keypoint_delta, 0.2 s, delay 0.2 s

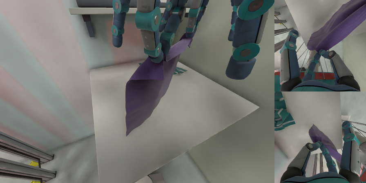R 123 37 245, 0 100 0, -60 1 -80, 0, tips 0 -3 124, 76 0 122, 0 6 123, -75 0 122. L 29 39 119, 0 100 1, 59 -1 80, 0, tips 0 5 123, 75 0 122, 0 -7 123, -76 0 122. Base. Head -6 42. Camera 297, 0 67 74, 100 0 0

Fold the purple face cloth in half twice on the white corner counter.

R479551516492499506492499506t500529476i500500500m500464466r500500500 L479550515495499511489499504t500473478i500500500m500535467r500500500 B500500500
